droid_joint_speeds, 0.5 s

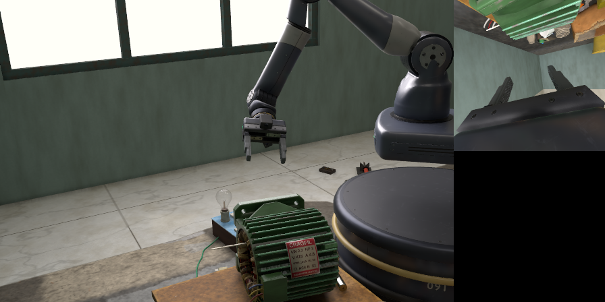R joints -15 62 89 74 69 22, 422 307 464, -29 85 -44, -91 -38 -14, 76. Torso joints 122. Camera 100 1392 867, 35 -88 -32, -94 -35 -5

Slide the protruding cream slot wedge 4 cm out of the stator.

[-0.35, -0.05, -0.32, -0.54, -0.40, -0.19, 0.43, 0.000]
